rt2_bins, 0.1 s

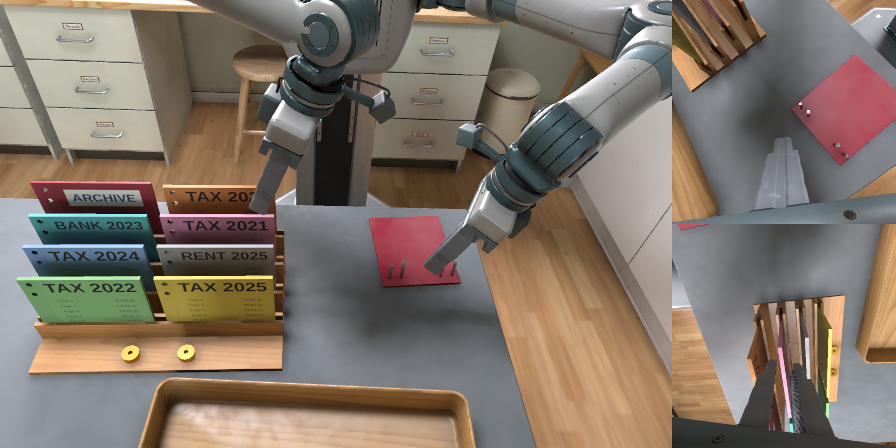R 653 -121 1020, -3 -34 -94, 98 -21 5, 20. L 674 133 915, -8 -36 -93, -89 44 -10, 0. Base. Camera 1159 -49 1479, -71 4 -71, 1 100 5

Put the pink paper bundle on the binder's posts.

0 128 129 127 125 131 136 216 128 128 128 128 128 128 255 128 128 128
